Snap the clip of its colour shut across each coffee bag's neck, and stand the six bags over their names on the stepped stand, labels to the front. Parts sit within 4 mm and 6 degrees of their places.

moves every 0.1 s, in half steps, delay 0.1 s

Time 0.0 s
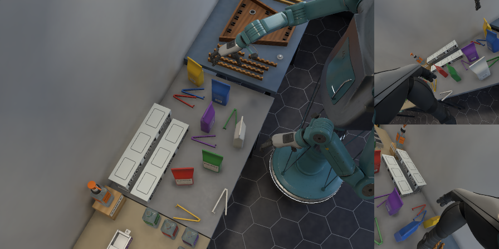C563 R522821486500600500400500507096t515488623i521606624m504606625e599796529 L565814379500600500600500493096t515512623i521394624m504394625e635811344

hold
R500496500 L496496500
R500488500 L492492501
R500474500 L482480502e469486493
R500462500 L470470503e450472481
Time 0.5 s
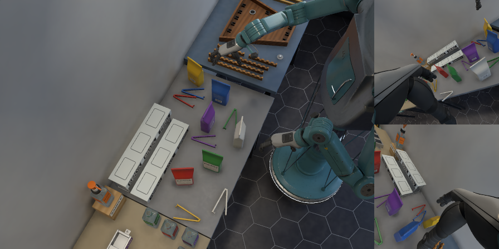C563 R522819486500600500400500507096t515488623i521606624m504606625e599795529 L563812379500600500600500492096t515512623i521394624m504394625e632809343

R500462500 L455456503e433454469
R500472500 L445448502e423440466
R500484500 L445446502e428438473
R500494500 L453452503e442446480
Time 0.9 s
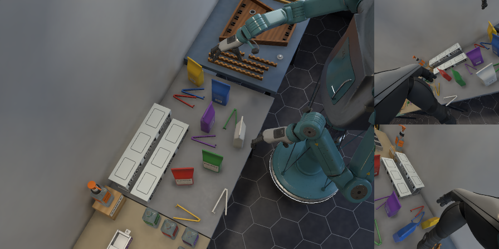C563 R522813486500600500400500507096t515488623i521606624m504606625e597792529 L553802380500600500600500493096t515512623i521394624m504394625e617798337

L466464502e459458486
L478476502e475470489
L488488501e488482495
hold
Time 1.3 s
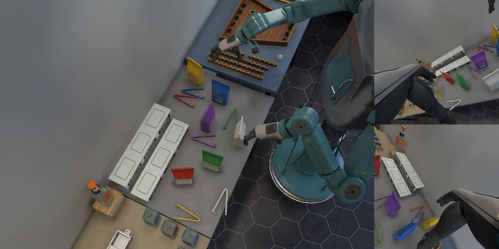C563 R522812486500600500400500507096t515488623i521606624m504606625e597792529 L548797380500600500600500493096t515512623i521394624m504394625e611792335

hold
L500500500
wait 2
B501502495
B502506487
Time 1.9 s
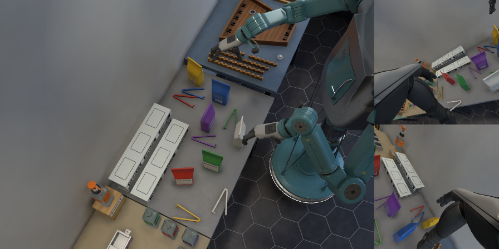C563 R522812487500600500400500508096t515488623i521606624m504606625e597792529 L547796381500600500600500492096t515512623i521394624m504394625e610792335

B502510478
B503514470
B505518461
B506522453
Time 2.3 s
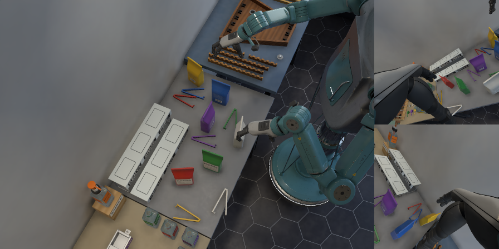C563 R524812492500600500401500517096t515488623i521606624m504606625e602792529 L540796385500600500599500483096t515512623i521394624m504394625e599792334

B507525447
B508527441
B509529435
B510532430
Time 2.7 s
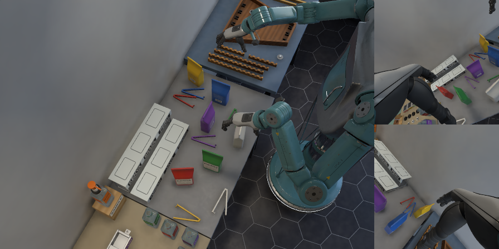C563 R529812504500600500406500534096t515488623i521606624m504606625e613792526 L526797395500600500594500466096t515512623i521394624m504394625e575792335

B511534425
B512535422
B512536420
B512537419
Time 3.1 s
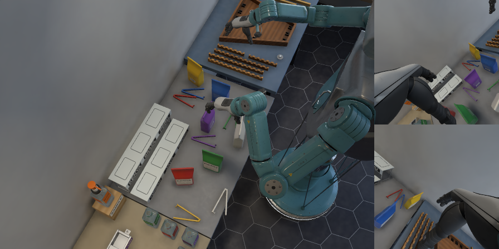C563 R539812518500600500416500555096t515488623i521606624m504606625e626792519 L511797413500600500584500445096t515512623i521394624m504394625e544792343

B512537418
B512536418
B511536420
B511535423
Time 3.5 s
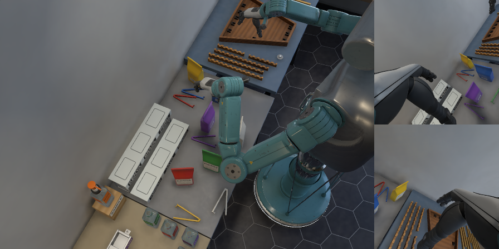C563 R553812529500600500432500574096t515488623i521606624m504606625e638792510 L500797435500600500568500426096t515512623i521394624m504394625e515792358

B511534426
B510532430
B509529435
B508527440
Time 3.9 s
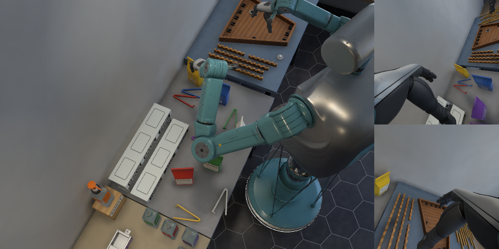C563 R567812536500600500450500586096t515488623i521606624m504606625e645792499 L495797455500600500550500414096t515512623i521394624m504394625e493792377

B507524447
B506521454
B505517462
B504514470
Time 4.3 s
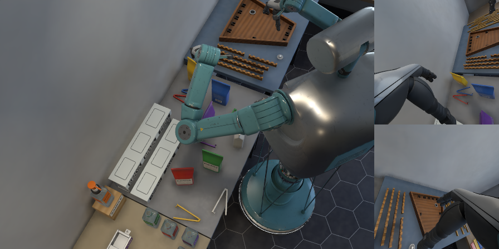C563 R577812539500600500463500593096t515488623i521606624m504606625e649792491 L494797469500600500537500407096t515512623i521394624m504394625e481792392

B503510478
B501506487
B500502495
hold
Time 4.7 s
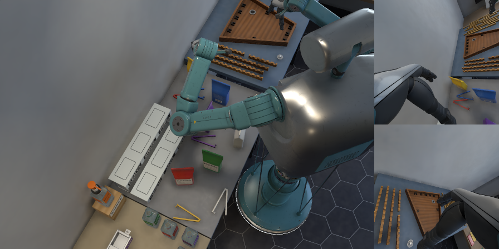C563 R581812540500600500467500594096t515488623i521606624m504606625e650792488 L494797474500600500533500406096t515512623i521394624m504394625e478792397

hold
hold
hold
hold
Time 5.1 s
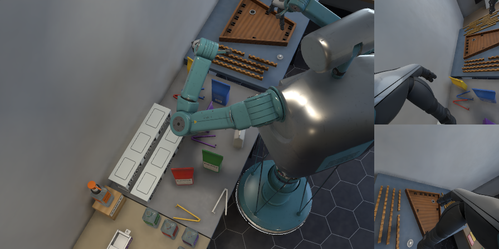C563 R581812540500600500467500594096t515488623i521606624m504606625e650792489 L494797474500600500533500406096t515512623i521394624m504394625e478792397

hold
hold
R500504500 L500504500
R500510500e496516498 L500510500e498508500
R500522500e492532495 L500522500e496518500
